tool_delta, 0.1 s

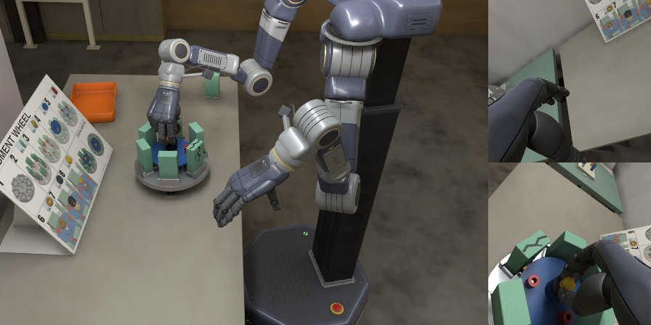R -174 848 1109, 1 100 0, -22 0 -98, 12, tips 16 36 123, 24 60 124, 5 64 124, -10 41 57, -21 41 52. L 33 713 704, 0 100 0, 98 0 22, 96, tips 15 12 123, 21 -106 124, 4 -106 125, -13 -107 122, -28 -104 102. Base. Camera 987, 2 64 77, 100 -4 0

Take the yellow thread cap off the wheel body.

R499501495500499500488t501524490i498490496m500491496r499500500l500500500 L500500500 B500500500
